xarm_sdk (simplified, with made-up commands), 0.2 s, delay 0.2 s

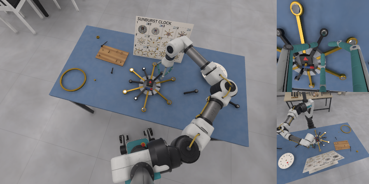R 572 -305 867, -7 10 -99, -84 -54 0, 37, tips 0 -25 199, 22 12 200, -22 13 199. Base. Camera 141 -21 1753, 35 -8 -93, -22 -98 0
arm.set_servo_cartesian([571.8, -304.6, 867.4, 179.8, 7.3, -57.2])
arm.set_gripper_position(181)
arm.move_thumb(0.0, -24.5, 199.0)
arm.move_index(22.0, 12.4, 199.9)
arm.move_middle(-22.1, 12.6, 199.3)
base.move(0.0, 0.0, 0.0)

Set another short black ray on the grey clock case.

arm.set_servo_cartesian([489.4, -393.4, 870.0, 179.6, 4.0, -72.7])
arm.move_thumb(0.0, -24.9, 199.8)
arm.move_index(22.6, 11.9, 199.8)
arm.move_middle(-21.7, 12.6, 199.2)
base.move(0.1, -0.2, 0.0)
